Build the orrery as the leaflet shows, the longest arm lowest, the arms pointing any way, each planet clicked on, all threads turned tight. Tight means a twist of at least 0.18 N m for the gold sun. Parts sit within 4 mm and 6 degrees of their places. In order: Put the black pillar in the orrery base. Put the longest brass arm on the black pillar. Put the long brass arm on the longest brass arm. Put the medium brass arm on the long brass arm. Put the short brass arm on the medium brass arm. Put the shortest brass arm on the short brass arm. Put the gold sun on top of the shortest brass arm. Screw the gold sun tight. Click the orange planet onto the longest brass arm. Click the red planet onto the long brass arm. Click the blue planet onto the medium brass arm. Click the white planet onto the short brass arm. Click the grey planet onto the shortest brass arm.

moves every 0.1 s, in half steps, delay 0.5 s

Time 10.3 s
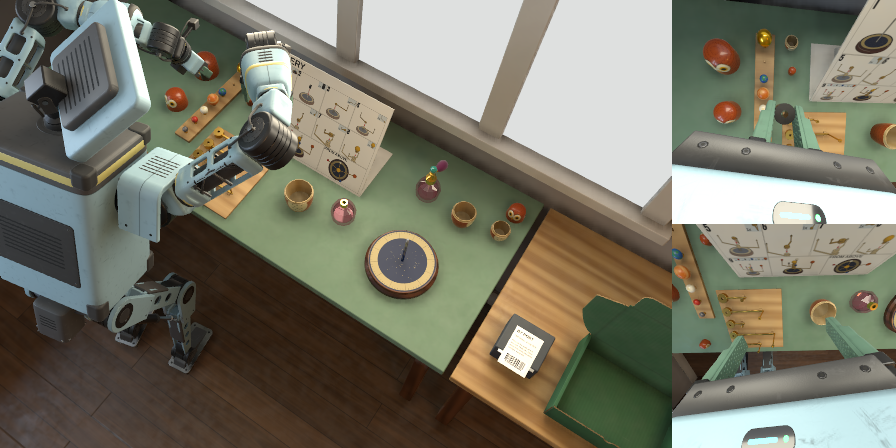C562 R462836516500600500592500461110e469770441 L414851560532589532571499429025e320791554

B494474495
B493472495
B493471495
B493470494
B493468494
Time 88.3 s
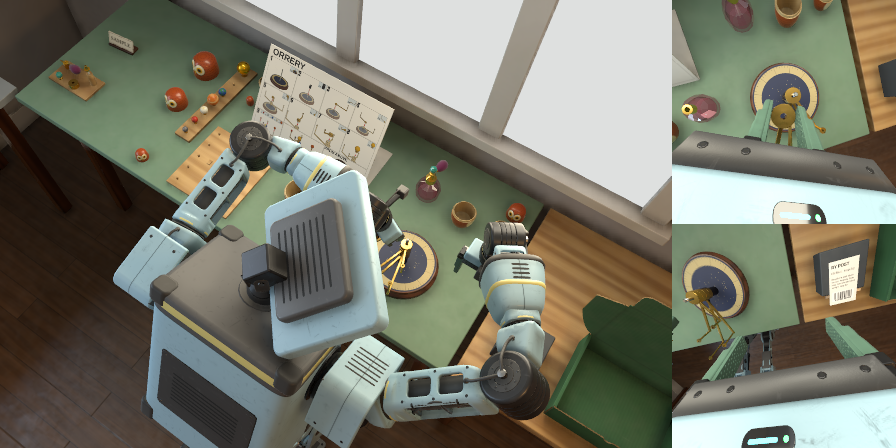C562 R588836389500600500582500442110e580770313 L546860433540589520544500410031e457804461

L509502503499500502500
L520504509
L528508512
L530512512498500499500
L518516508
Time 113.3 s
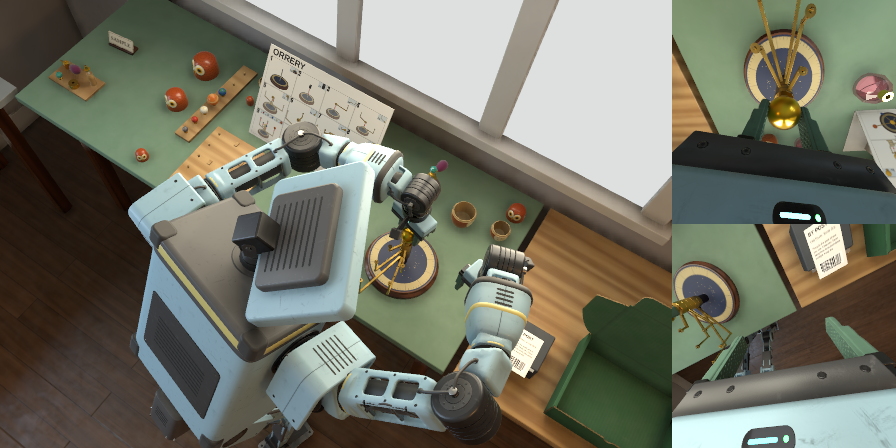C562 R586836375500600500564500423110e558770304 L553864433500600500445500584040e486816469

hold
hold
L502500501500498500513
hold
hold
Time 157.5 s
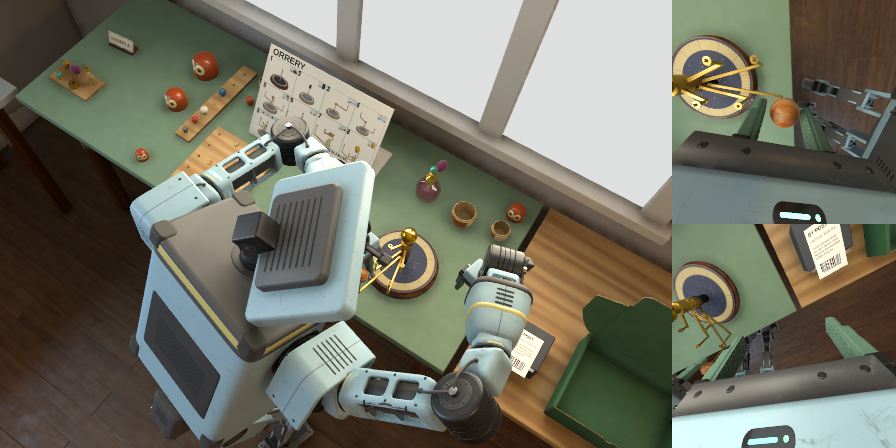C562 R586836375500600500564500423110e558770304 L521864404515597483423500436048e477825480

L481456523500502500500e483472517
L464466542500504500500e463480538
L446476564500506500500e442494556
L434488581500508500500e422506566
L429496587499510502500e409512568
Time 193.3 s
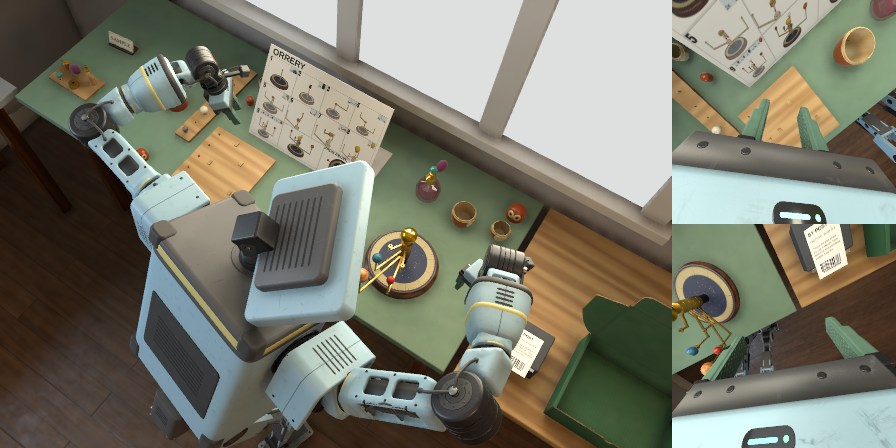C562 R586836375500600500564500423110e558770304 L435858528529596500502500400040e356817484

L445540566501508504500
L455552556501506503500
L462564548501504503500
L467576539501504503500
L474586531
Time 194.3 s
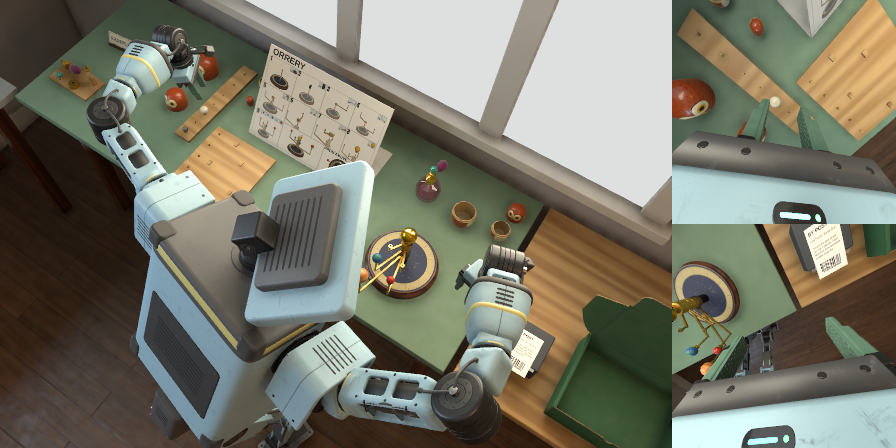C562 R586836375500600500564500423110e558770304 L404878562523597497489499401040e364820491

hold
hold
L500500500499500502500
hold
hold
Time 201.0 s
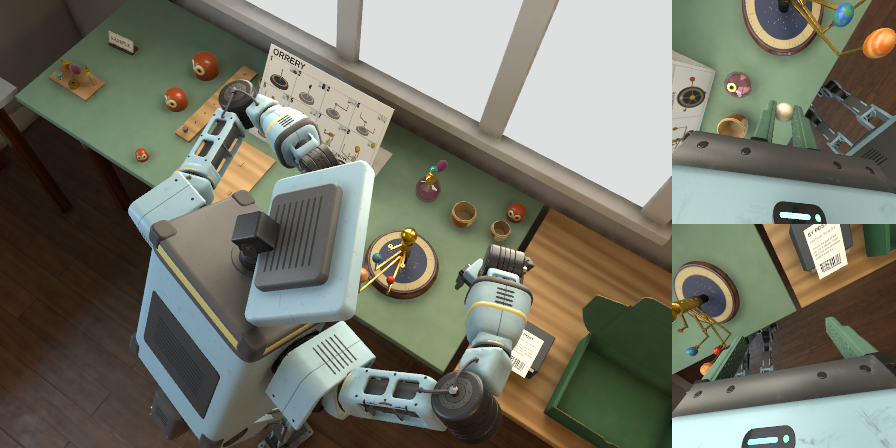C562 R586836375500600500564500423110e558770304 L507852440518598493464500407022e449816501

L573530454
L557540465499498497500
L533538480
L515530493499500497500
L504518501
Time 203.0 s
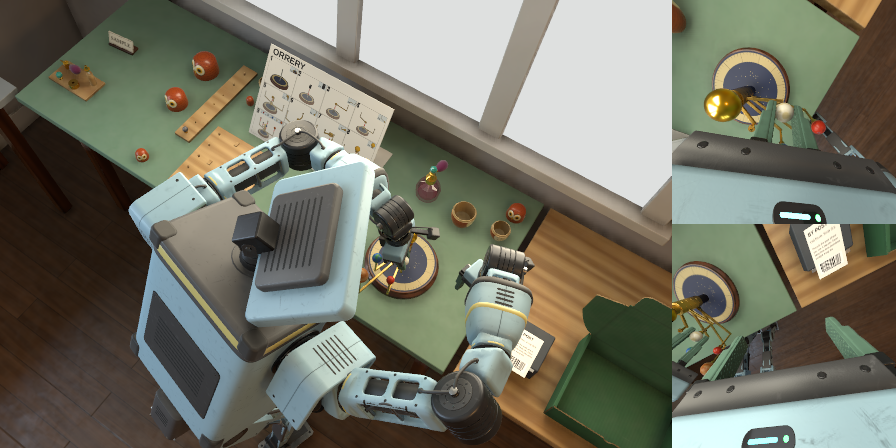C562 R586836375500600500564500423110e558770304 L549863414521597492465500406022e483819473

hold
L500508500
L500516500
L503524499
L503530499
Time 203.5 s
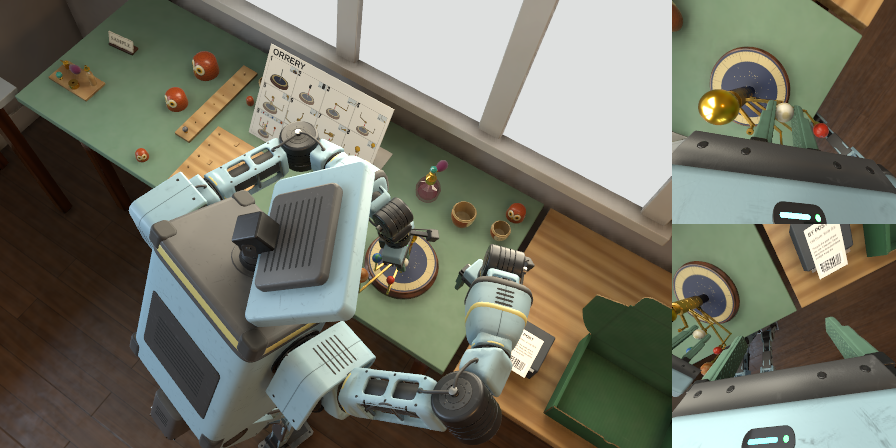C562 R586836375500600500564500423110e558770304 L549865414521597492465500406022e483820473

hold
hold
hold
L501522498501500503500
hold
L501516498
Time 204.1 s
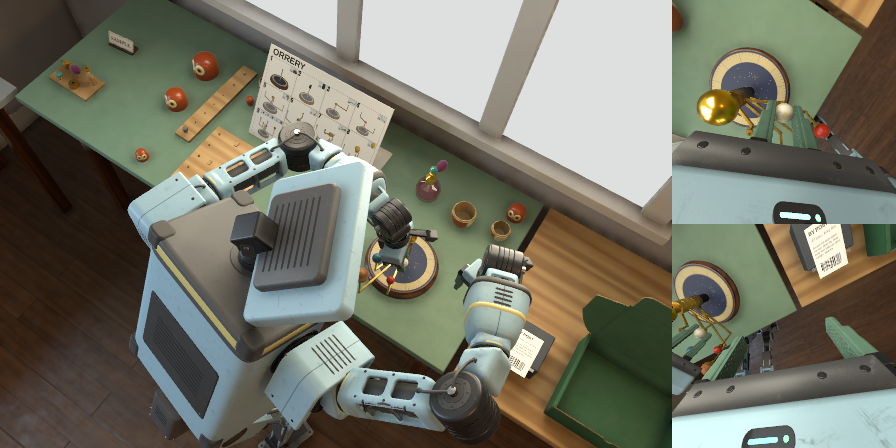C562 R585836375500600500564500423110e558770304 L549866414523597492465500406023e483821473

L500510500
L498502499
L498496499
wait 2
L498496499500500500513
hold
L498496499
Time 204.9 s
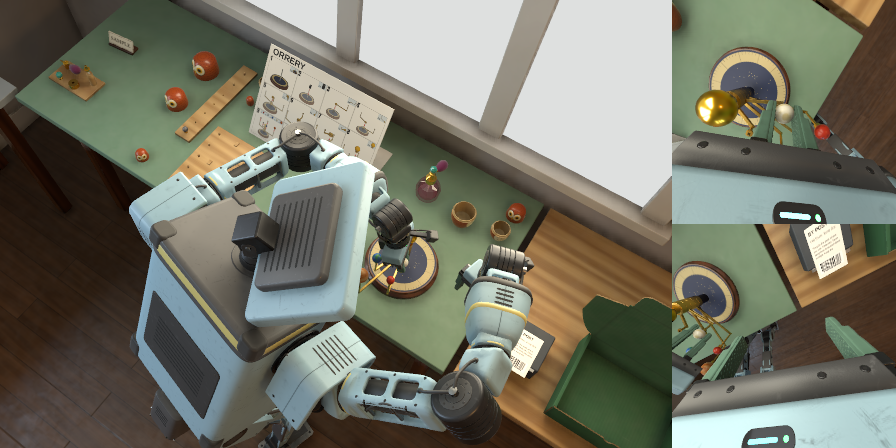C562 R586836375500600500564500423110e558770304 L549866414522597492465500406022e483821473

hold
L500498500
L500488500
L500474500
L497464501
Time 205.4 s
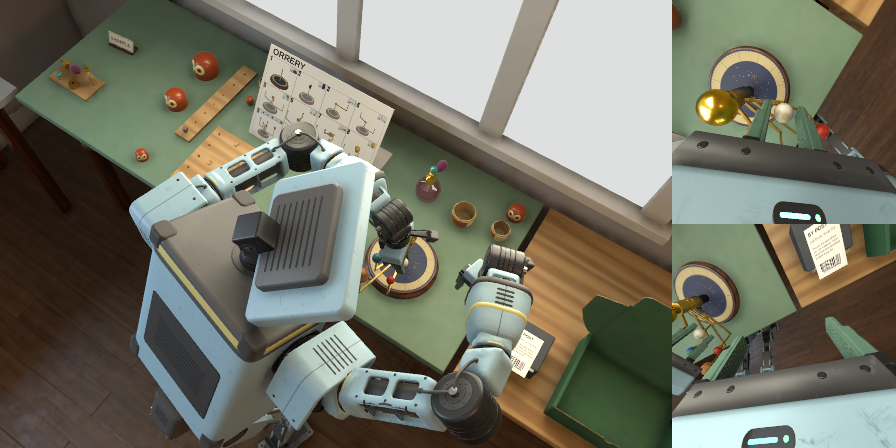C562 R586836375500600500564500423110e558770304 L548866414521597492465500406035e483821473

L491458507
L472462524501502498500
L451470542501506498500
L431480558499508497500
L419488567499508497500
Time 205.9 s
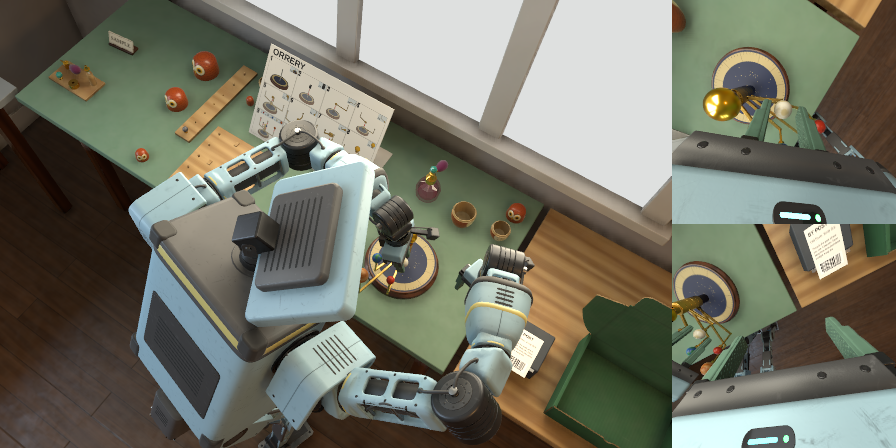C562 R586836375500600500564500423110e558770304 L548862414521597492465500406035e483819473

L416496570499508497500
L416502570499508497497e407508571
L416506570497508497500
L415504572497508497500
L415506572498508499500
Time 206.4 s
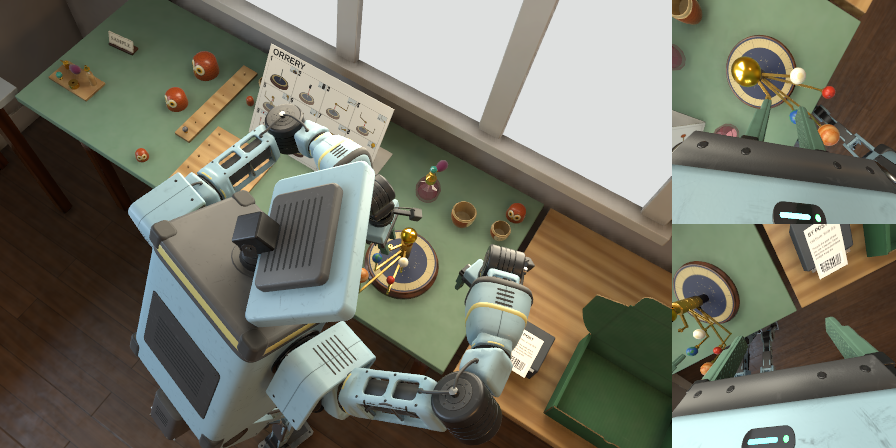C562 R586836375500600500564500423110e558770304 L536853424523597491461501408035e475815482

L416506570498510499500
L416506570498510499500
L416504570499508497500
L416504570499508497500e367504511
L416506570499508497500e365500499
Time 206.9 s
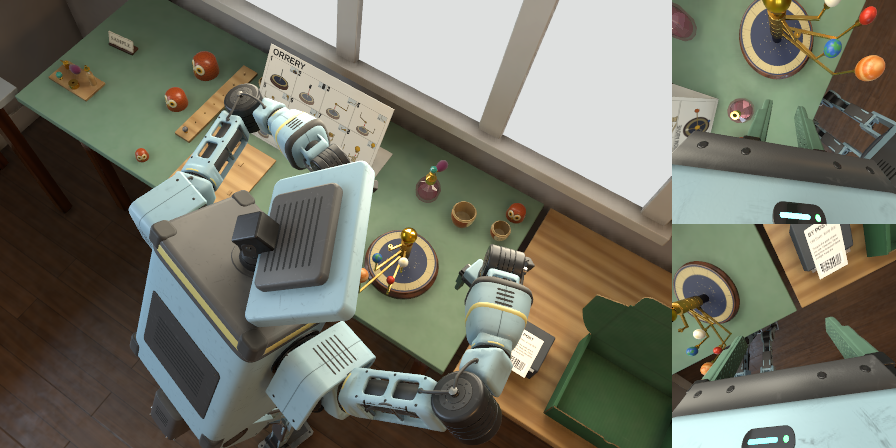C562 R586836375500600500564500423110e558770304 L514854443526596487455501411032e449819501

L416506570499508497500e362500488
L416506570499508497500e369498475
L418504571499508497500e377494465
L418506571498508499500e381490458
L417504573498508499500
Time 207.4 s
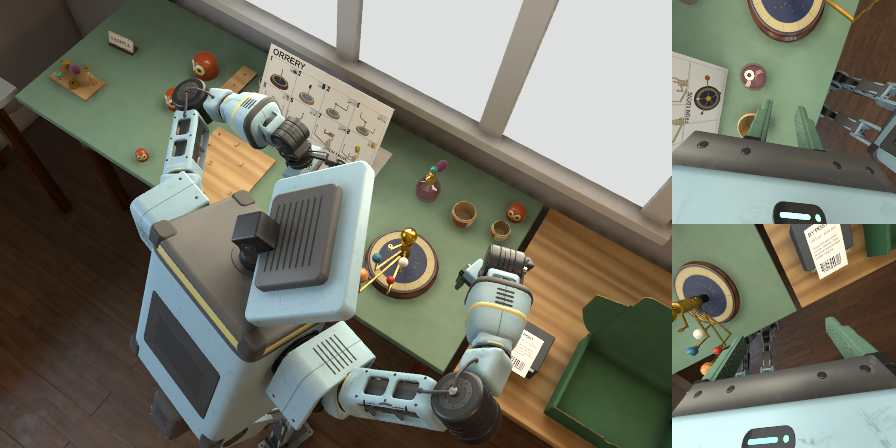C562 R586836375500600500564500423110e558770304 L491855462527595484447501415032e415822508

L415504572499510497500
L416504570499510497500
L416504570499508497500
L418504571499508497500
L418506571496508499500
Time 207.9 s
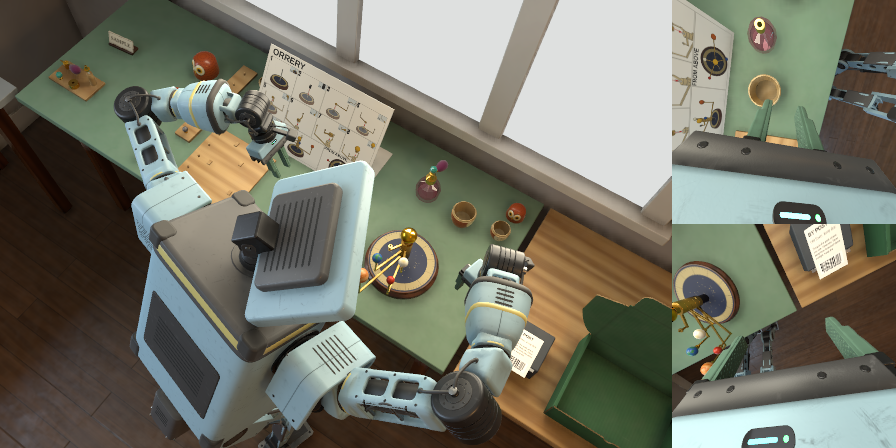C562 R586836375500600500564500423110e558770304 L468856480528594480441500419032e380821501

L416506570496508499500
L415506572499510497500e472496471
L415504572499510497500e481504481
L418504571499508497500
L418506571499508497500
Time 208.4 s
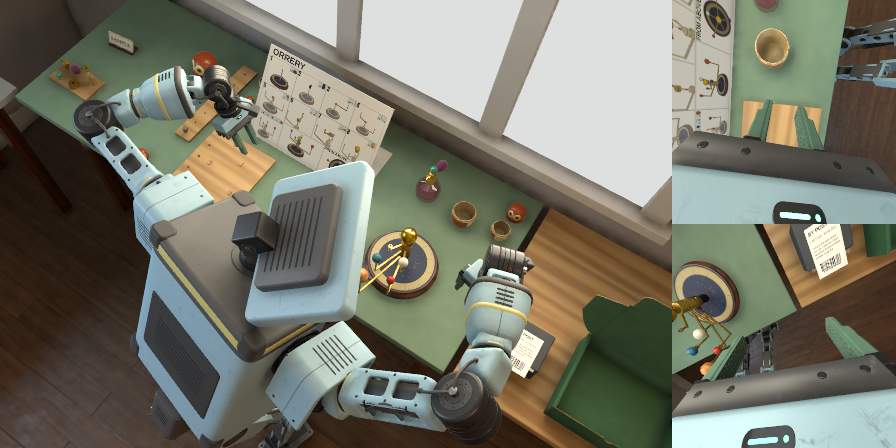C562 R586836375500600500564500423110e558770304 L445857499529593476435501424032e359817487

L416508570498508499500
L419512569498508499500
L424520567498508499500
L429532562498508499500
L438544557500508500500
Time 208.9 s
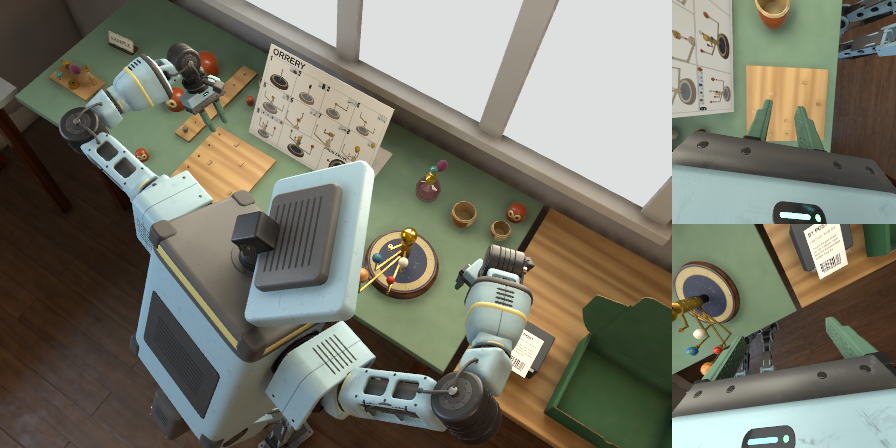C562 R586836375500600500564500423110e558770304 L422858518530591471429501429032e352815480

L447556547500506500500
L456566540500506500500
L463580534500504500500
L472590526500502500500
L481592519500502500500
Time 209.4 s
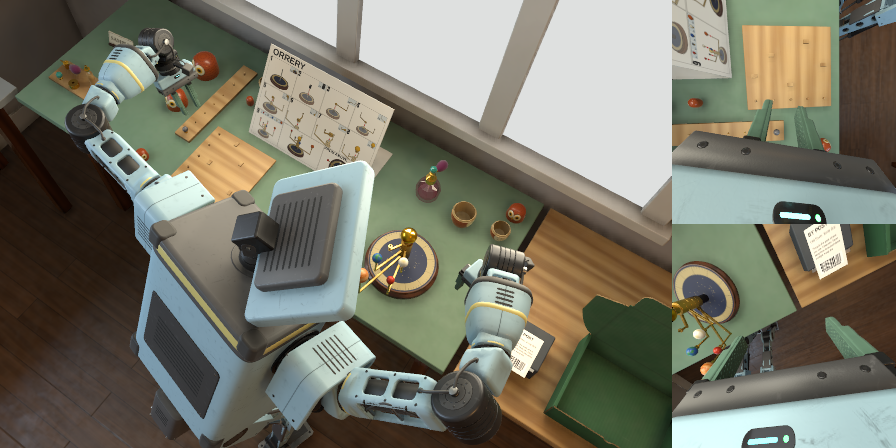C562 R586836375500600500564500423110e558770304 L403863534529590467425500434032e354816482

L490588511
L496566505
L497540501
L498518499
L500506500
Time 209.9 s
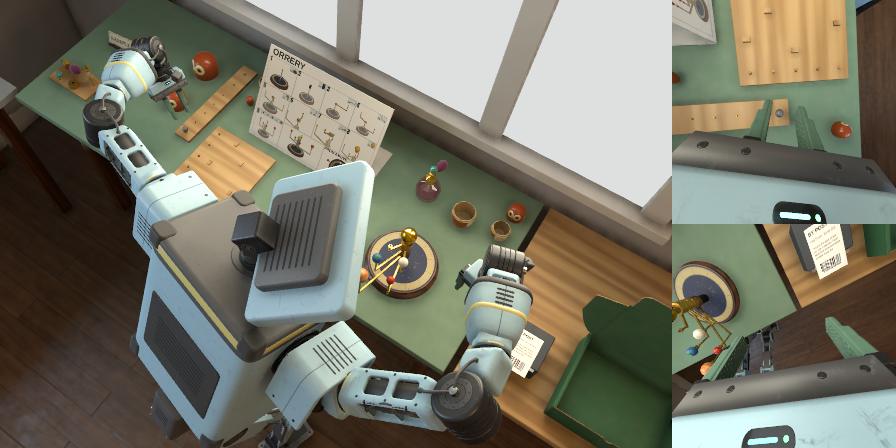C562 R586836375500600500564500423110e558770304 L390884545529589465422500437032e361819489

hold
hold
L500508500
L500516500
L502526501
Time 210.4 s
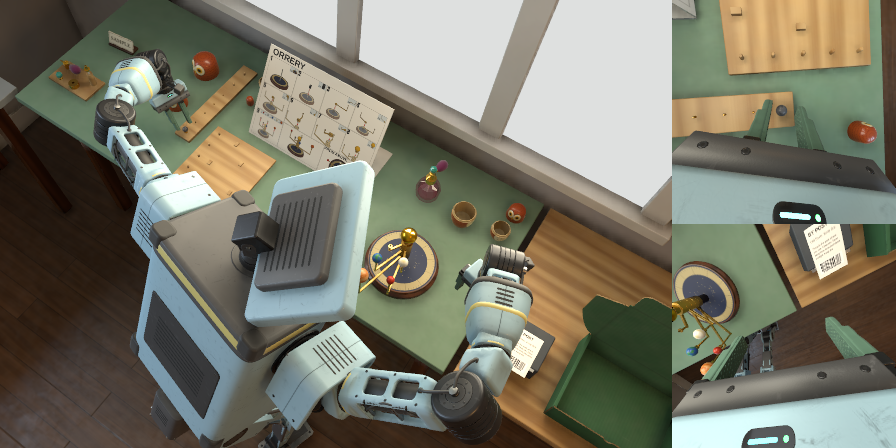C562 R586836375500600500564500423110e558770304 L389897546528589465422500438032e366823492

L502530501
L501528498
L498520499
L500512500
hold
hold
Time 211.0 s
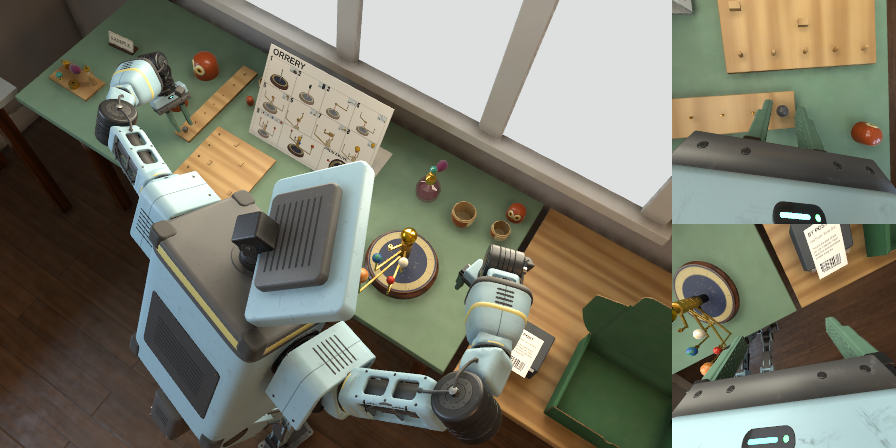C562 R586836375500600500564500423110e558770304 L389900546528589465422500438032e367824493

L500500500500500500468
hold
hold
hold
hold
hold
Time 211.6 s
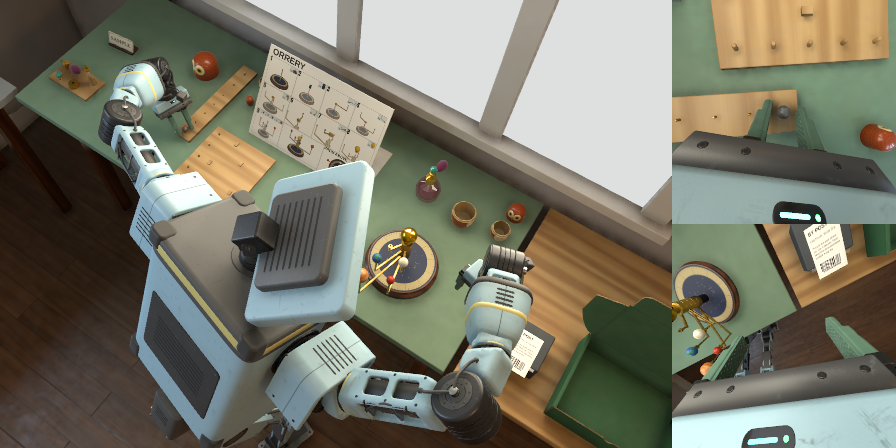C562 R586836375500600500564500423110e558770304 L389904546528589465422500438032e368826494

hold
L500492500
L500482500
L500470500
L500462500
L500462500
L500470500
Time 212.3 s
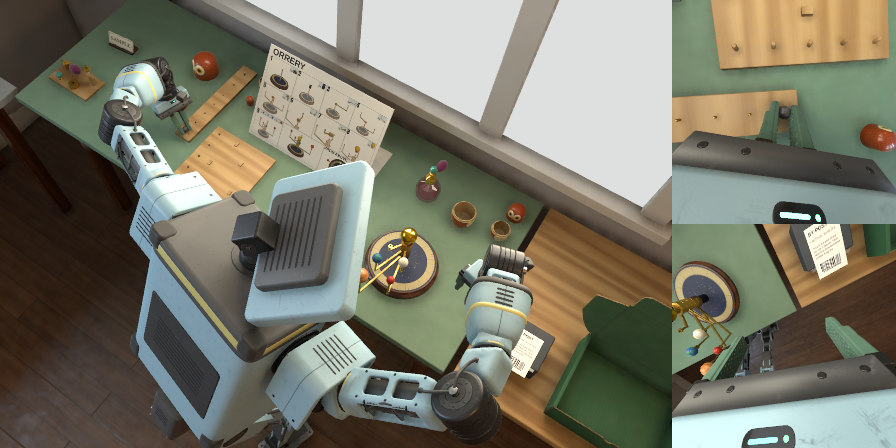C562 R586836375500600500564500423110e558770304 L389904546528589465422500438015e368826494

L500482500
hold
hold
hold
L500488500
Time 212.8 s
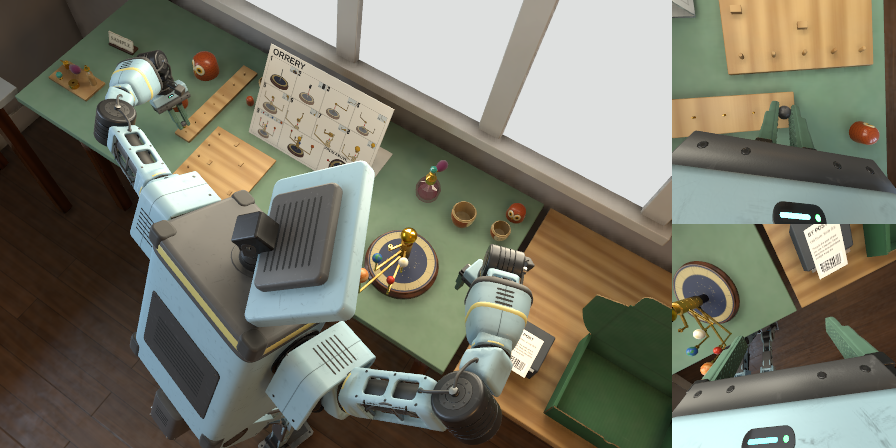C562 R586836375500600500564500423110e558770304 L389897546528589465422500438015e366823492

L501470498
L506444496
L512422491
L518414485500496500500e471488479
L527418478
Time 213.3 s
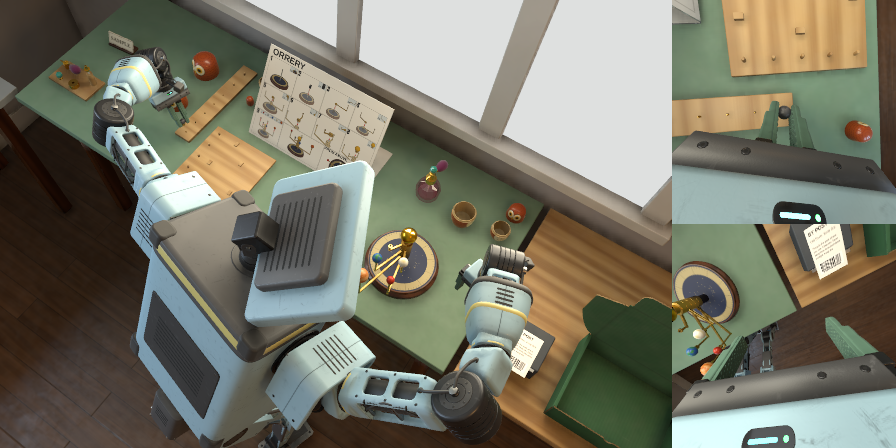C562 R586836375500600500564500423110e558770304 L389894546528589465422500438015e365822492

L537428468498494499500
L545438461498492499500
L556450454498492499500
L565460447498490499500
L574474439498488499500
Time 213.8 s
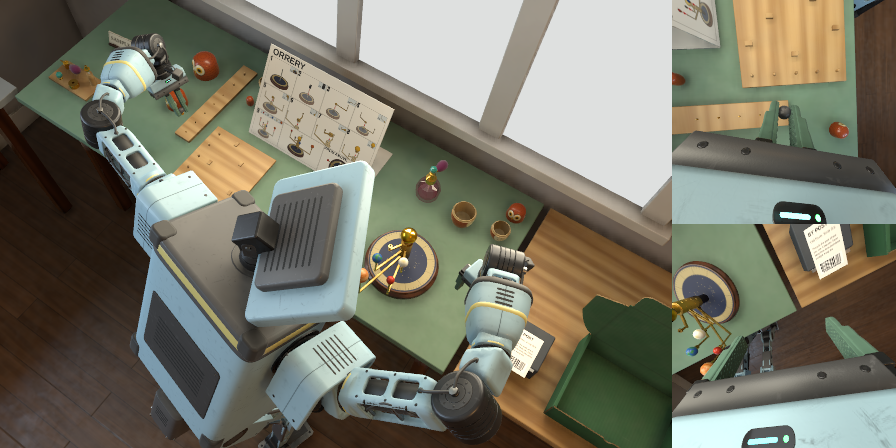C562 R586836375500600500564500423110e558770304 L392877543529589466423500436015e360819488

L580484435500488500500e483500481
L583490432501488498500
L586494430499486497500
L586496429498486499500
L588496429498486499500
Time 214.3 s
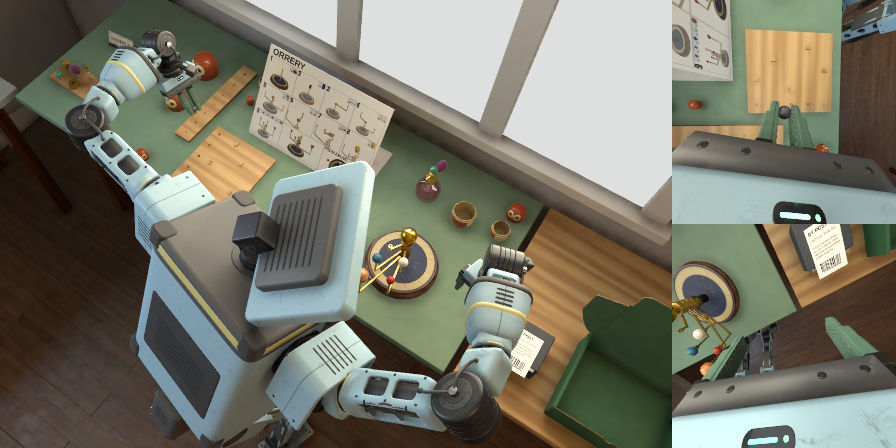C562 R586836375500600500564500423110e558770304 L407862531531589468428500430015e354816482

L588496429499486497500
L588496431499486497500
L588494431500486500500
L586494429500486500500
L586496429498486499500
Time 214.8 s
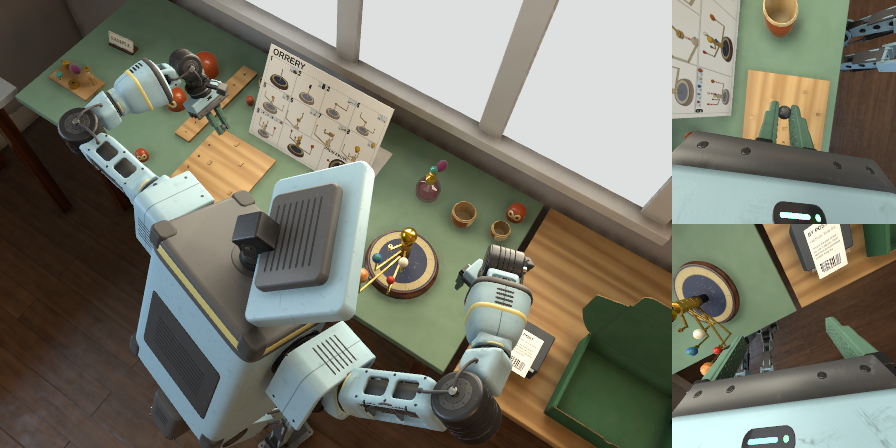C562 R586836375500600500564500423110e558770304 L430860513535590472437500422015e352815479

L586496430498486499500
L586496430498486499500
L586496430500486500500
L586494430500486500500e591516555
L588494431501486498500
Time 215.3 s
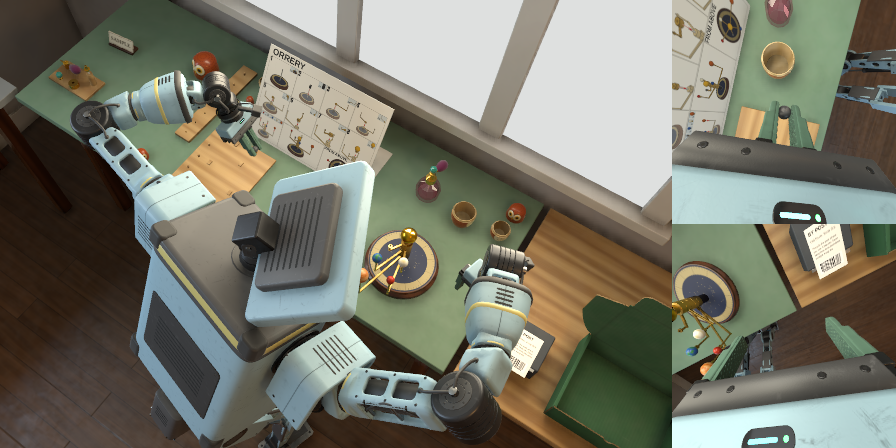C562 R586836375500600500564500423110e558770304 L454859494538589477448500415015e357816485

L588494431501486498500
L586498430498486499500
L586494430498484499500
L586494430500484500500e638500517
L584496430500486500500e639494502
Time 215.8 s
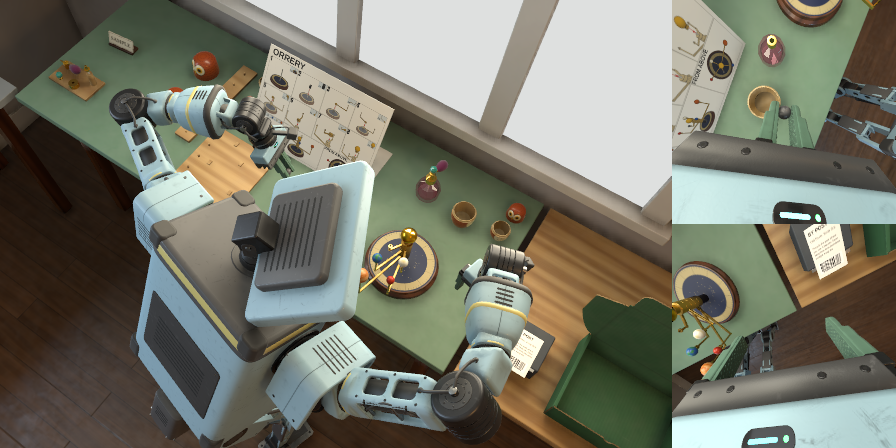C562 R586836375500600500564500423110e558770304 L477857475541589482459500409015e377822499

L586496430500486500500e637494491
L586496430498486499500e636494475
L586496430500486500500e628492468
L586500430501486498500e621492458
L583504432501486498500
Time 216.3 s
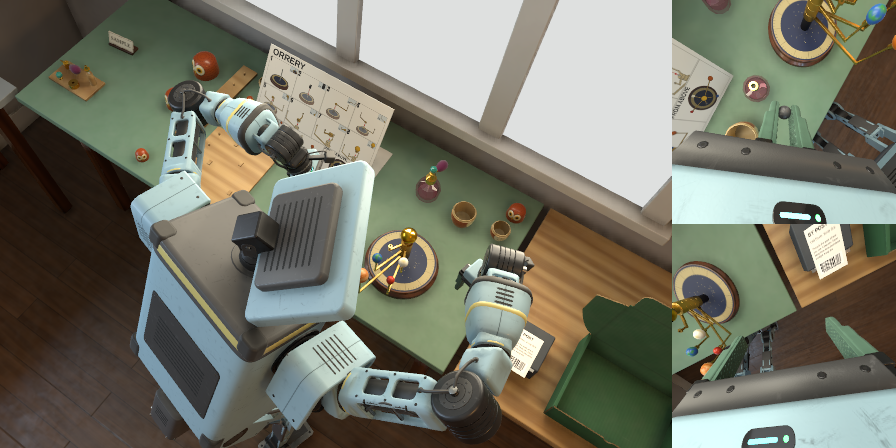C562 R586836375500600500564500423110e558770304 L501856457543589487471500404015e413824508

L575514437500488500500
L565522448500490500500
L542528466
L519524483499498497500
L506514496
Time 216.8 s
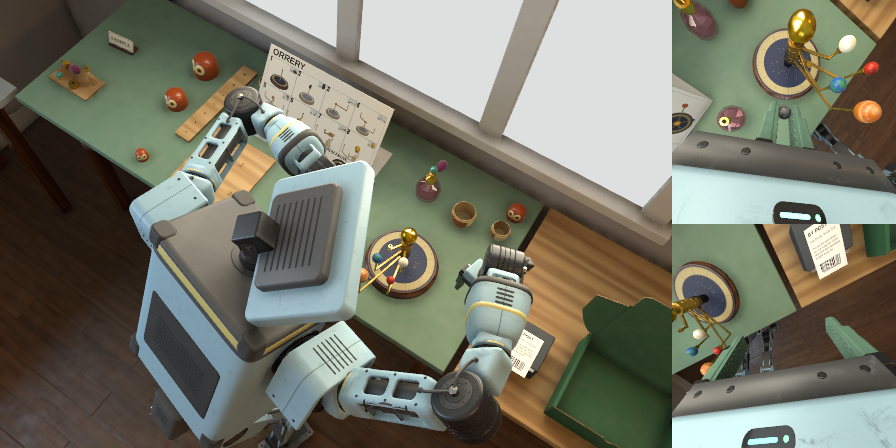C562 R586836375500600500564500423110e558770304 L524856438545589493484500401015e448822501

hold
hold
hold
L509502499
L519504500
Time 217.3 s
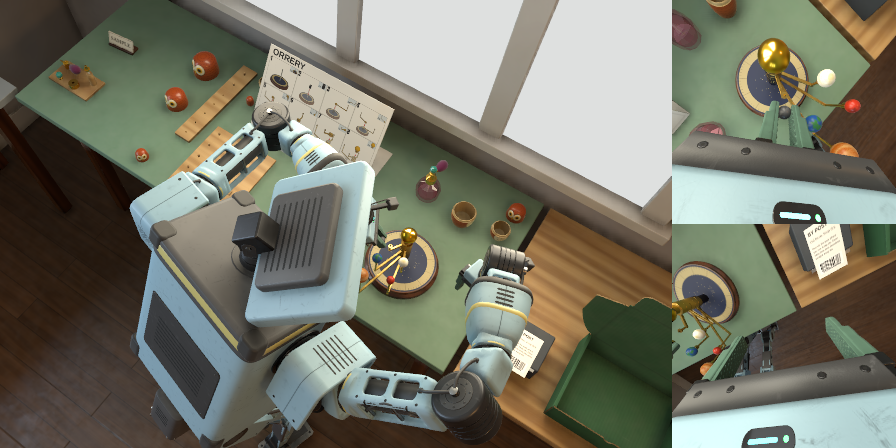C562 R586836375500600500564500423110e558770304 L536862428545589496490500400015e465824491

L528504499
L528504499
L518508498
L506510500
L500512500
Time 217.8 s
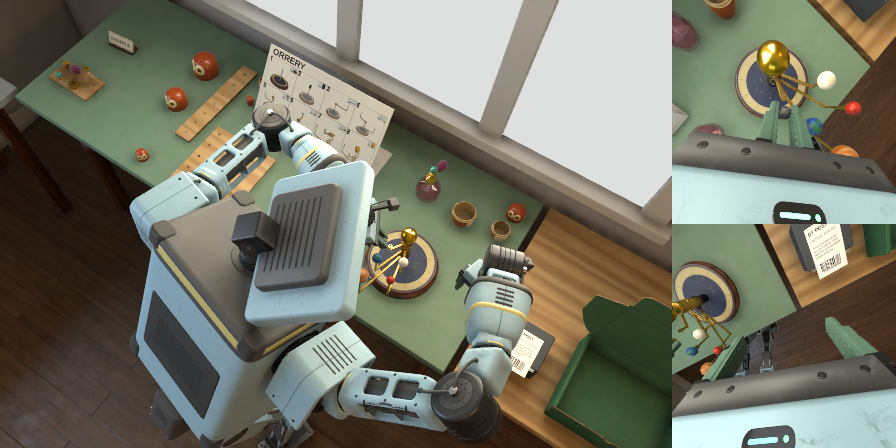C562 R586836375500600500564500423110e558770304 L537862428546589496490500400015e466825491

L500512500
L500510500
L500506500
hold
L498504499499500502500
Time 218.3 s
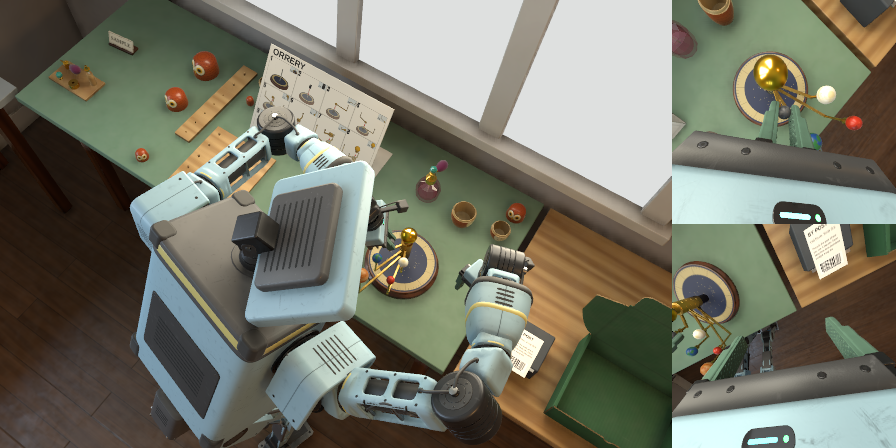C562 R586836375500600500564500423110e558770304 L542864428546589496490500400015e468826489

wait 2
L500510500
L502518501
L504524499
L504530499
hold
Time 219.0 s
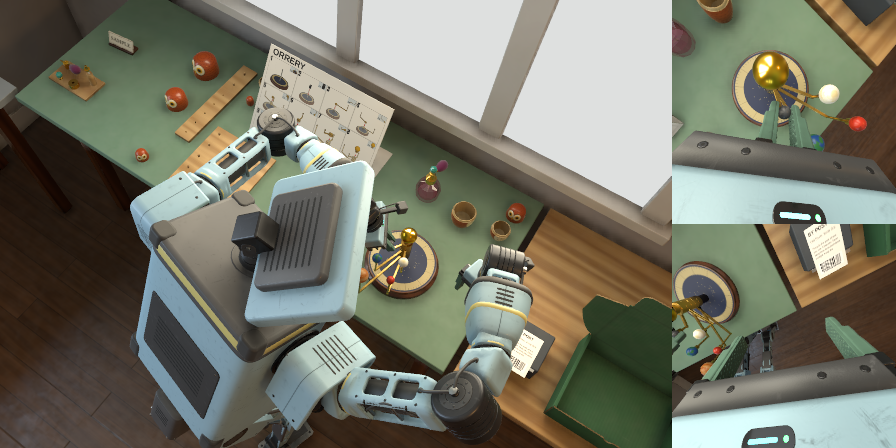C562 R586836375500600500564500423110e558770304 L542866428545589496490500400015e468827489

hold
hold
L500512500
L500506500
L498502499
L498500499
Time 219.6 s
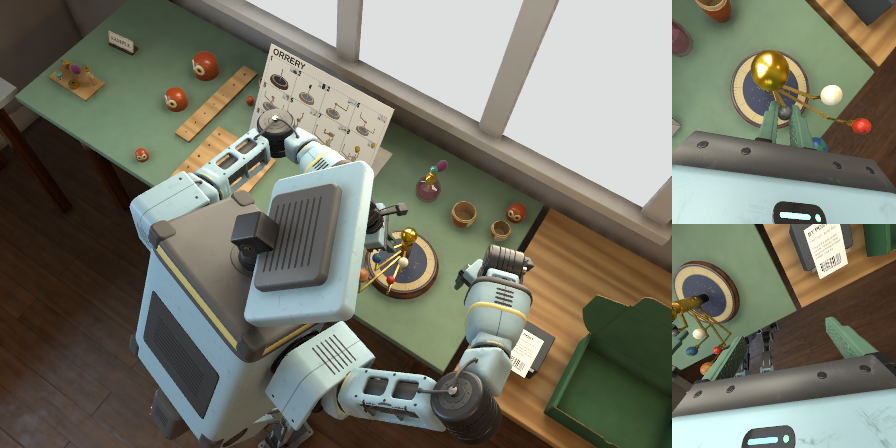C562 R586836375500600500564500423110e558770304 L543868427546589495490500400016e468828489

L498498499
hold
hold
L498498499
hold
hold
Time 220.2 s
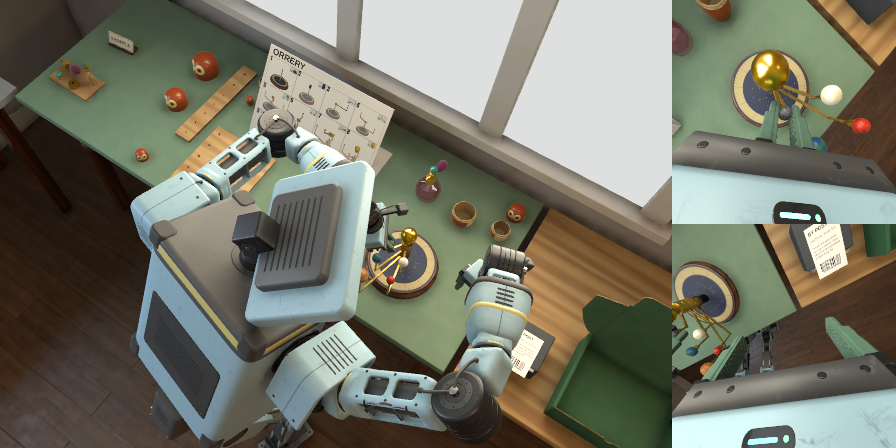C562 R586836375500600500564500423110e558770304 L542867428545589496490500400015e468828489

L498498499500500500512
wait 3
L500494500
L500482500
L500460500e501470503
L499438502
L497418503
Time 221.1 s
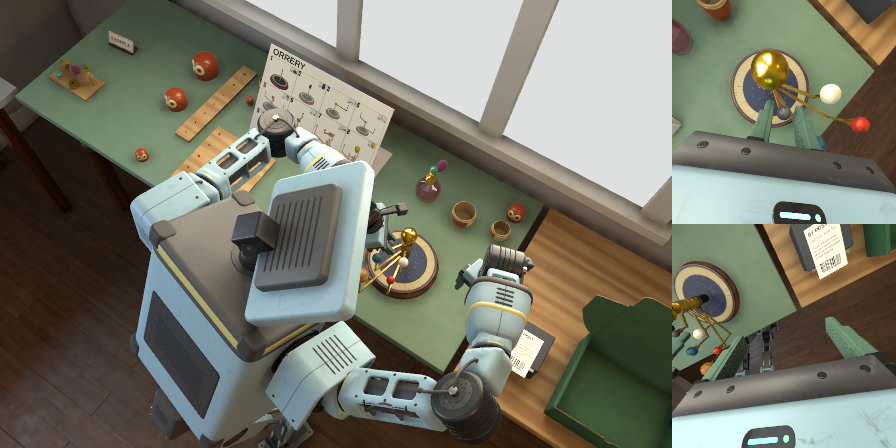C562 R586836375500600500564500423110e558770304 L542867427545589496490500400027e468828489

L497406503
L494414506
L490432511
L486454516500500500540
L485474520500500500540
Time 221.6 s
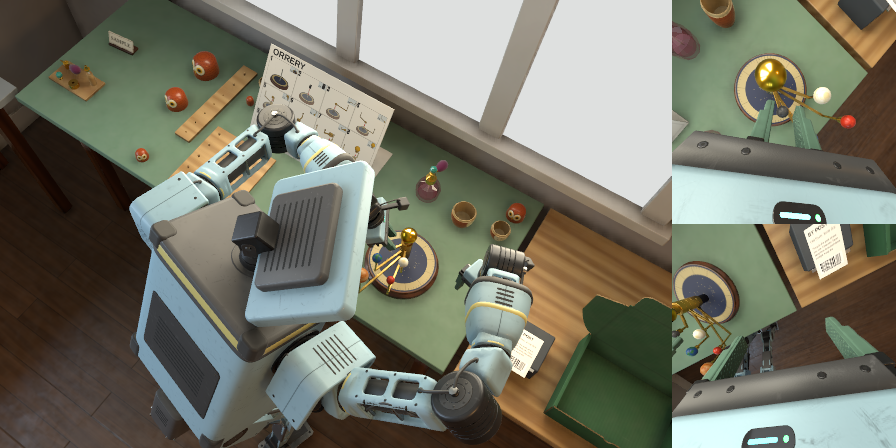C562 R586836375500600500564500423110e558770304 L542859428545589496490500400027e469822489

L474490531500500500540
L461498546500500500531
L450500559
L443500565
L447504560
